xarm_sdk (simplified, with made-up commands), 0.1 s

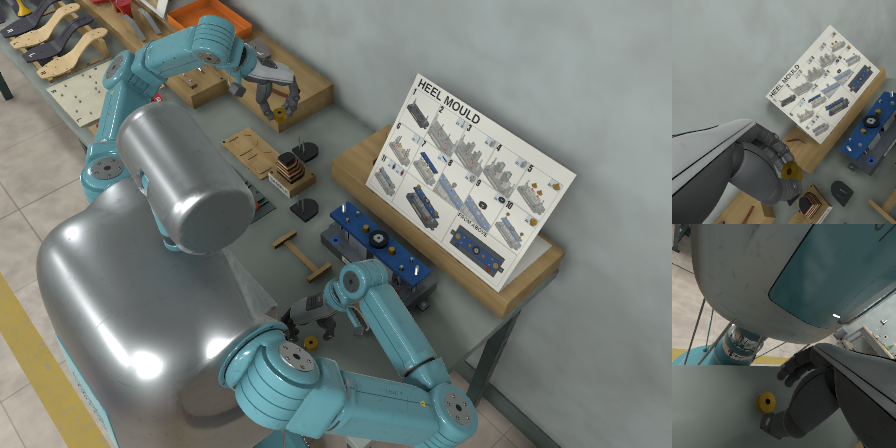R 257 -62 56, 0 0 -100, -71 70 -1, 50, tips 15 14 124, 24 79 125, 6 80 125. L 437 245 359, 0 0 -100, -99 17 0, 21, tips 15 -28 124, 24 -65 126, 6 -64 125. Base. Camera -97 -564 1176, 41 48 -78, 76 -65 -1
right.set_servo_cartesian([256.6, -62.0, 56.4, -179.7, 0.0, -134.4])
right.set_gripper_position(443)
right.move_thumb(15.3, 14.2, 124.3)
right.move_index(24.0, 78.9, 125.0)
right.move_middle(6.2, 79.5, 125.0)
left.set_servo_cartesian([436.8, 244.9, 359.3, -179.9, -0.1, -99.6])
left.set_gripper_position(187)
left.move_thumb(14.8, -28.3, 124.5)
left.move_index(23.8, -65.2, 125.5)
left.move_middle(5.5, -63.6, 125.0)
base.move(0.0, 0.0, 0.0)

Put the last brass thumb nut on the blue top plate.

right.set_servo_cartesian([256.5, -62.2, 56.4, -179.7, 0.0, -134.6])
right.move_thumb(15.4, 13.8, 124.3)
right.move_index(24.0, 79.4, 125.0)
right.move_middle(6.2, 79.7, 124.8)
left.set_servo_cartesian([436.8, 245.0, 359.5, -179.9, -0.2, -99.6])
left.set_gripper_position(55)
left.move_thumb(15.3, -42.2, 120.5)
left.move_index(22.5, -58.3, 123.8)
left.move_middle(5.5, -58.5, 123.0)
base.move(0.1, 0.1, 0.0)
